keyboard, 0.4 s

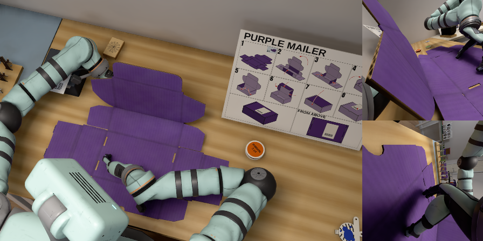R -179 1334 434, 13 84 53, -96 -3 29, 81, tips 11 -8 103, 18 88 104, 3 90 105. L -196 1307 614, 6 86 -51, -98 14 13, 8, tips 12 -22 91, 15 -49 92, 5 -37 63. Base. Camera 1346, -1 92 39, 100 1 0

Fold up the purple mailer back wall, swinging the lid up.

R> x11 L> a5 r31 s30 i5 l1 x7 thumb 0 -4 -2 index 1 6 -3 middle 0 0 -2
